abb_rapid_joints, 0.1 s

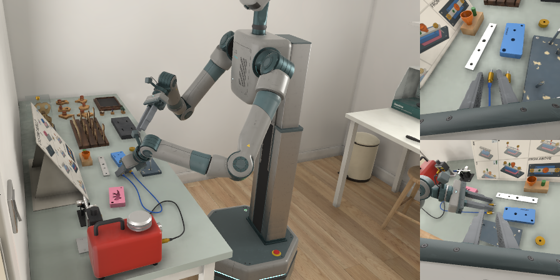R joints 30 12 -38 126 -154 88 45, 589 35 167, 56 51 -65, 32 -86 -40, 28. L joints 31 29 -30 90 -117 66 -35, 692 141 18, 36 -61 -71, -86 -51 0, 31. Torso joints 750. Base. Camera 862 1626 847, -32 -85 -41, -94 33 6
T_ROB_R: MoveAbsJ [29.8,12.3,-38.1,125.6,-154.4,87.8,45.5], vmax, fine, tool0;
T_ROB_R: g_MoveTo 28.3;
T_ROB_L: MoveAbsJ [30.6,28.5,-30.0,90.1,-116.5,65.8,-35.2], vmax, fine, tool0;
T_ROB_L: g_MoveTo 31.4;
Set_torso [750.0];
Set_base [0.0,0.0,0.0];

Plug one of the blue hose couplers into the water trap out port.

T_ROB_L: MoveAbsJ [30.5,28.4,-30.0,89.9,-116.7,65.5,-35.3], vmax, fine, tool0;
Set_base [0.0,0.1,0.0];
